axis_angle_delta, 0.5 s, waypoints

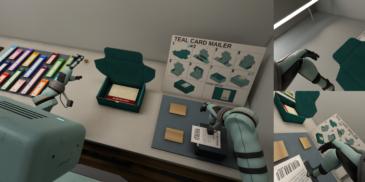R 467 -368 971, 6 6 -100, 93 36 8, 67, tips 13 0 105, 18 79 106, 4 79 105. L 524 196 1074, 89 -23 -38, -36 14 -92, 81, tips 13 10 103, 18 -89 104, 4 -89 105. Base. Camera 52 -203 1617, 59 18 -79, 26 -96 -2

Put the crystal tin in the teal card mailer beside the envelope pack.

right position: -5.6 -15.8 -2.1; rotation: -0.10 0.25 -0.96 29.2; gripper: 6.7; thumb: 0.0 0.1 0.0; index: 0.0 0.0 0.0; middle: 0.0 0.0 0.0
left position: 0.1 0.3 0.4; rotation: -0.61 -0.40 0.69 5.1; thumb: 0.0 -0.1 0.1; middle: 0.0 0.0 0.0
base: 0.0 0.0 0.0
